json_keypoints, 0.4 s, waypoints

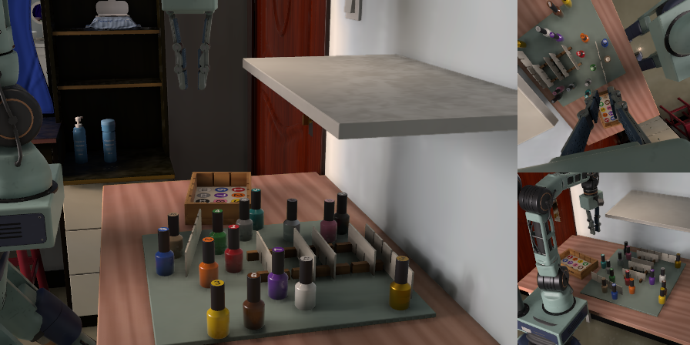R 365 -12 343, 0 0 -100, -97 24 0, 21. Base. Camera 231 -1215 536, 20 93 -30, 98 -21 0
{"arm": {"points": [364.5, -11.7, 463.4, 384.6, -16.7, 343.4, 344.8, -6.8, 343.3]}, "base": [0.0, 0.0, 0.000]}

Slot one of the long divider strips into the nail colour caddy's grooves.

{"arm": {"points": [364.4, -11.7, 362.4, 384.7, -16.7, 242.5, 344.8, -6.8, 242.4]}, "base": [0.0, -0.3, 0.000]}
